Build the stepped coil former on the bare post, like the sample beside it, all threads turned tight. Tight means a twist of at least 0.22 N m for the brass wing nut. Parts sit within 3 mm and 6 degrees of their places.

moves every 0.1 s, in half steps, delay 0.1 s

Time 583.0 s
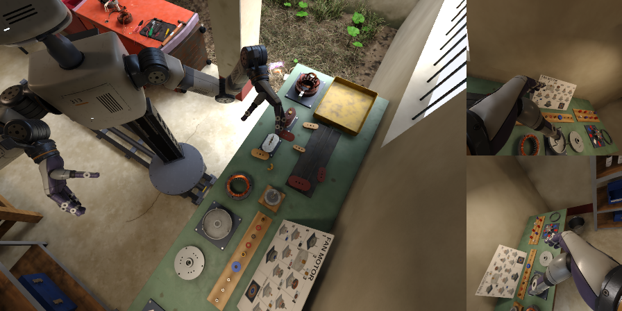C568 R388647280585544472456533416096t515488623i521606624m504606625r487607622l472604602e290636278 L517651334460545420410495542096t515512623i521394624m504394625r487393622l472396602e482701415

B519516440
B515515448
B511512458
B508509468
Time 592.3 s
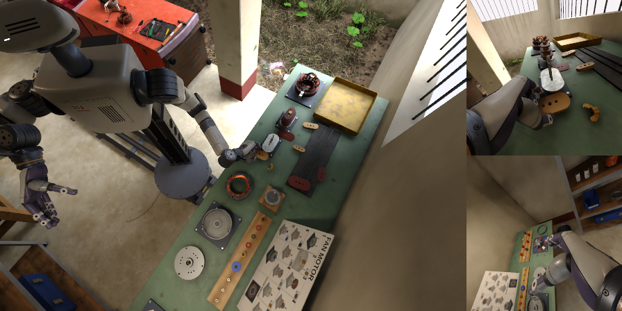C568 R374647272577543454439533428096t515488623i521606624m504606625r487607622l472604602e277636292 L522763361551586497462520410023t515479624i516426625m506456568r490459561l479460555e443719409

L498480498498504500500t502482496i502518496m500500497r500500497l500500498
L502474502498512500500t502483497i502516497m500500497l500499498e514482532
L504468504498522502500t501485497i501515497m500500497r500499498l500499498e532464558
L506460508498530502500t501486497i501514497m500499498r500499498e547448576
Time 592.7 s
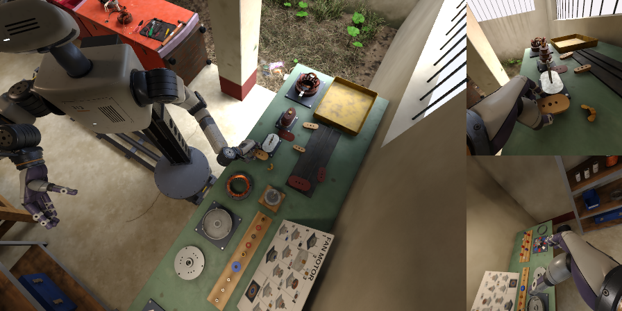C568 R374647271577543454439533428096t515488623i521606624m504606625r487607622l472604602e277636292 L522759361551586494458519411019t515477624i516429625m506456565r490460558l479460552e443718411

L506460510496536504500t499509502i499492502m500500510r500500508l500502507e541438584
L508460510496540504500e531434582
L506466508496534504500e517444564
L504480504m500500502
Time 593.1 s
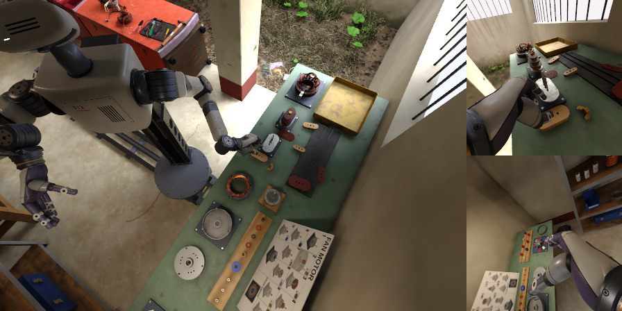C568 R374647272577543454439533428096t515488623i521606624m504606625r487607622l472604602e277636292 L523751362546587481438516424018t515476624i515429625m506457573r490460565l478461558e451708426

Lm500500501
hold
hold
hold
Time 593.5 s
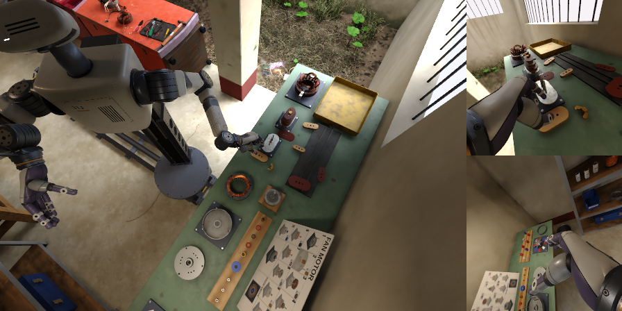C568 R374647272577543454439533428096t515488623i521606624m504606625r487607622l472604602e277636292 L523750362545587478434515427022t515479625i515428626m506457574r490459566l478461559e452704430

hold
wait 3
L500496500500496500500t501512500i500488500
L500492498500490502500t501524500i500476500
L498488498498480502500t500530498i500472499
